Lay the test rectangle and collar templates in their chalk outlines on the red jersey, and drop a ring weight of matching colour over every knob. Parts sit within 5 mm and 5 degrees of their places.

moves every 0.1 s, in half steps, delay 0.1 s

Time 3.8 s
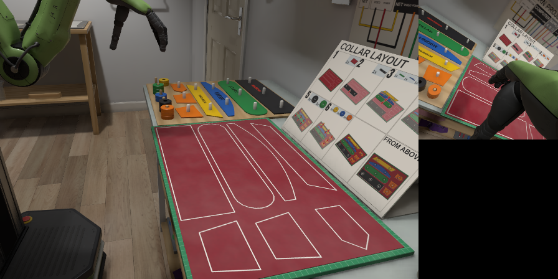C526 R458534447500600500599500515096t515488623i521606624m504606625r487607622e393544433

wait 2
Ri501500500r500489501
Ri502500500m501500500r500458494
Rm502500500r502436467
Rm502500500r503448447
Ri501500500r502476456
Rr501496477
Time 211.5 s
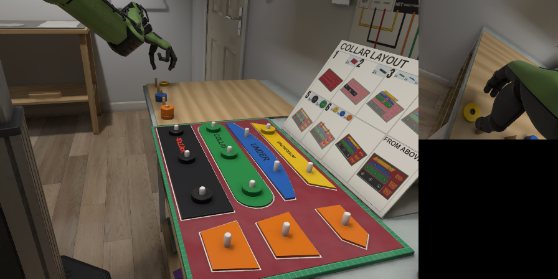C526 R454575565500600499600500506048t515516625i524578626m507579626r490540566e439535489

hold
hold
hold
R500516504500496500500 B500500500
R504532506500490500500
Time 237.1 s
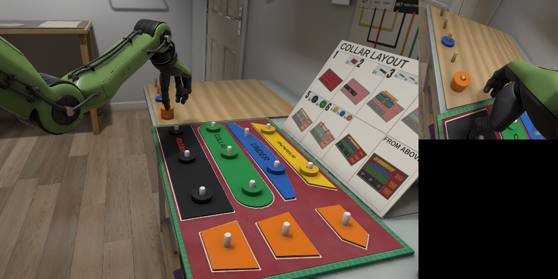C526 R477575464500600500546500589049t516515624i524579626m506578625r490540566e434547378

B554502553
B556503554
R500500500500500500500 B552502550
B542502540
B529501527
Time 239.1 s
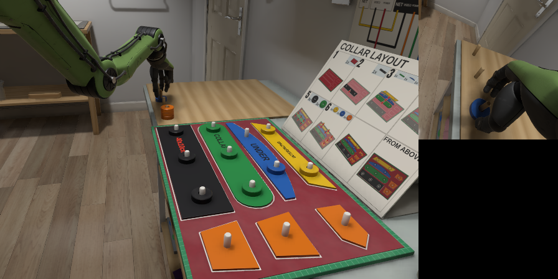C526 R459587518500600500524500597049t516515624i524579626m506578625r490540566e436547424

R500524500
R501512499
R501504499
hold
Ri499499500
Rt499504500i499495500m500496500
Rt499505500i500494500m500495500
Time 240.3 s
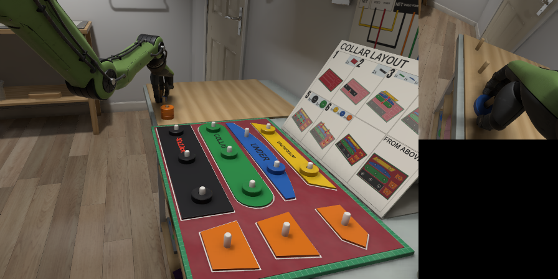C526 R459591518500600500524500597037t515520625i524571626m506572626r490540566e436548424

R500502500t500505499i499497499m500498499
Rt501510498i499495498m500496498r500500497
Rt501514498i499494499m500494499
R500498500i499494499r500500497
R500478500t501512498r500500497
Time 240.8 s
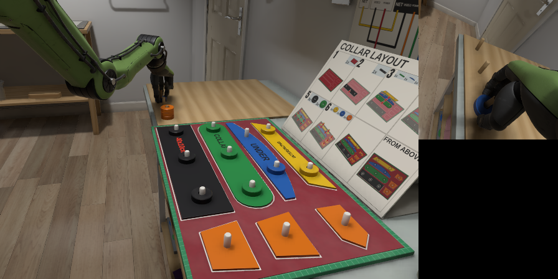C526 R459591518500600500524500597034t515521624i524570625m506571625r490540564e436548424

R501452501i499493498r500500497
R501418501m500494498
R504400496500502500500r500500497
R529418470500512500500
R558450442500524500500
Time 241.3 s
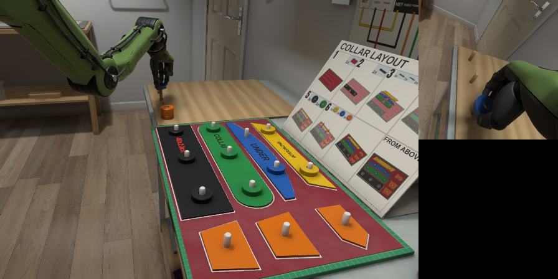C526 R459576518500600500524500597034t515521624i524570625m506571625r490540560e436546426

R575478425499532501500r500501498
R580490419500534500500
R580496419500536500500
R579498420500538500500r500501499
R577498422499540501500
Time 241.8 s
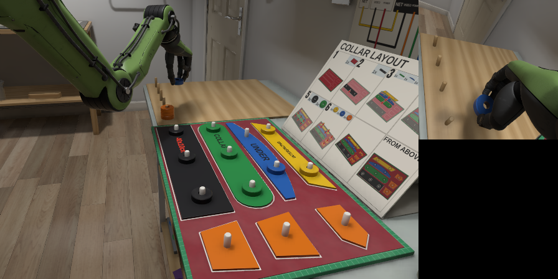C526 R478569499500600501550500586034t515521624i524570625m506571625r490541557e447552414

R576500423499540501500
R572502428499538499500r500501499
R569504430499538499500
R566502433500540500500
R565502435500540500500
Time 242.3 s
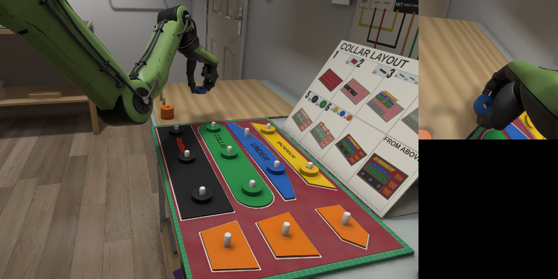C526 R497570479500600500578500563034t515521624i524570625m506571625r490543556e461553399

R562504438499538499500
R559504441497538500500
R557506441499540501500
R554506444500540500500
R552506445500538500500
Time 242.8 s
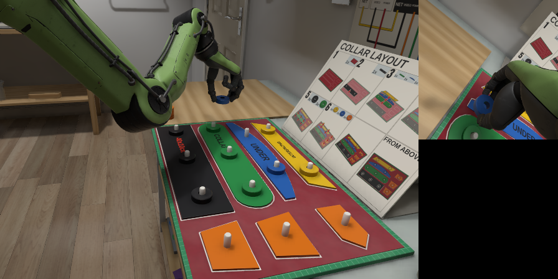C526 R514571463499600500595501530034t515521624i524570625m506571625r490543556e471550389

R551506446499538499500
R548506449500538500500
R544506454500538500500
R533512465500528500500
R522516477500516500500
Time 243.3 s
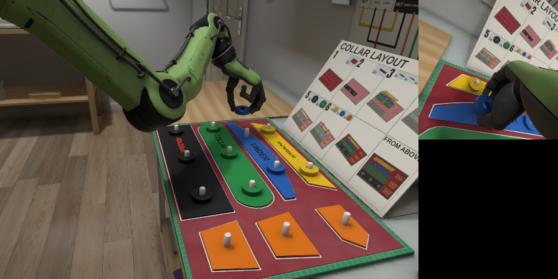C526 R527573449500600501600500494034t515521624i524570625m506571625r490543556e478546383

R510512487
hold
hold
hold
R500510503497494500500
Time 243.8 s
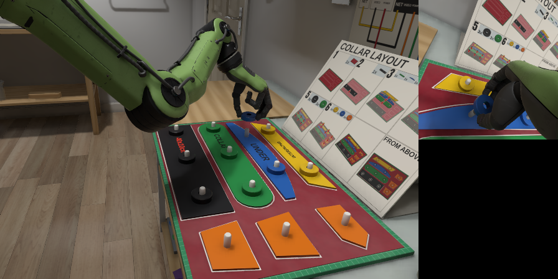C526 R530576446500600500599500487034t515521624i524570625m506571625r490543556e479546382

R499520504497488500500
R499530504497486500500
R497536503499488499500
R499538501500490500500
R501538501500490500500
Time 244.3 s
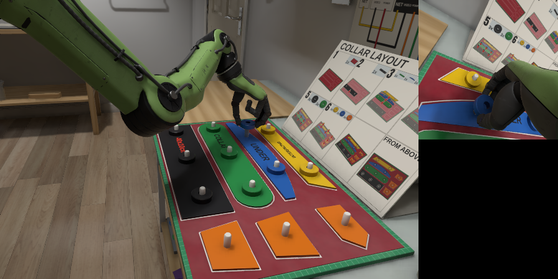C526 R530583447500600499600500497034t515521624i524570625m506571625r490543556e477547380

R503532500500492500500
R501522501500494500500
R500510500
hold
hold
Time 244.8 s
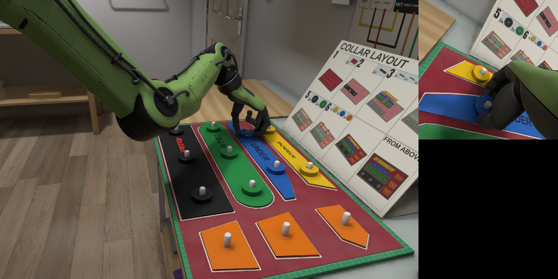C526 R530589447500600498600500503034t515521624i524570625m506570625r490543556e476549379

hold
R500500500t501506499i500497499m500497499
Rt500501500i500499500m500499500
Rt500498500i500502500m500502500
Rt500497500i500503500m500503500
Rt500497500i500504500m500504500
Rt500495500i500507500m500506500r500499503
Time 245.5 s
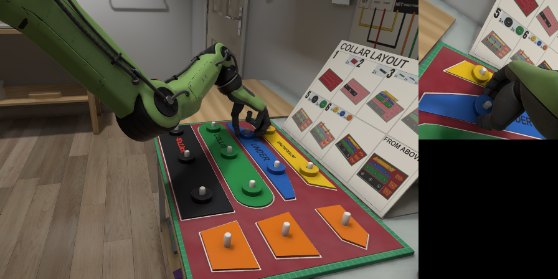C526 R530589447500600498600500502038t515519625i524572625m506572625r490543556e476549379

Rt500497500r500498506
Rr500497507
Rr500498506
Rr500499505
R500490500500502500500r500500503
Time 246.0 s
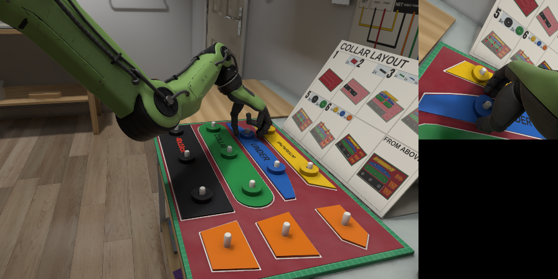C526 R530589447500600498600500502048t515515624i524578625m506578625r490540563e476549379

R500472500500508500500
R490452504
R472434515500500500500
R455438524500488500500
R440460531500474500500
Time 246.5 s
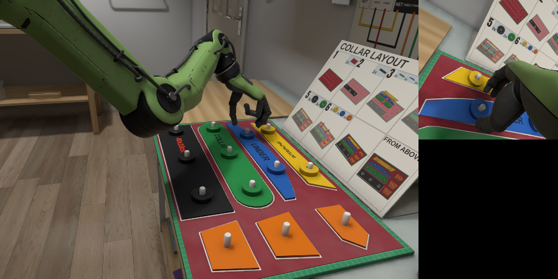C526 R528580448500600499600500500048t515515624i524578625m506578625r490540565e477548381

R434482534500466500500
R433494536500464500500
R433498536501464501500
R433500536501464501500
R432500537501464501500
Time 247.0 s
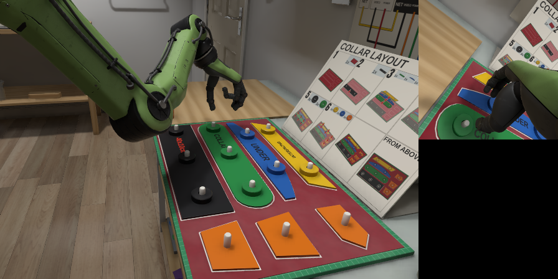C526 R511574457500600499596500528048t515515624i524578625m506578625r490540565e471552382

R432500537501462501500
R430500536500462500500
R429502537500464500500
R427504538501464501500
R427504538501464501500
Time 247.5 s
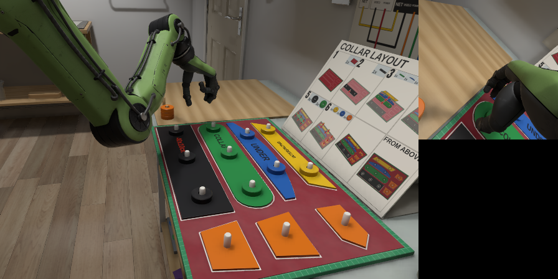C526 R493574466500600500581500559048t515515624i524578625m506578625r490540565e460558386

R427504538500464500500
R427504538500464500500
R434504534500468500500
R447504527500476500500
R465502519501486501500
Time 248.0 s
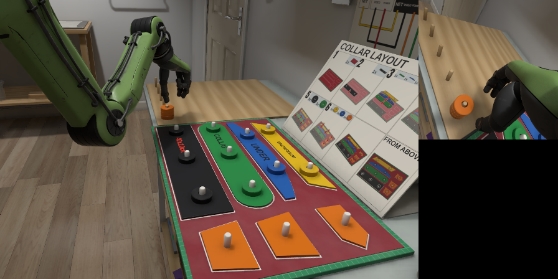C526 R474575476501600500557500582048t515515624i524578625m506578625r490540565e446562393

R483500509501494501500
hold
hold
hold
R499516504500498500500
R499532507
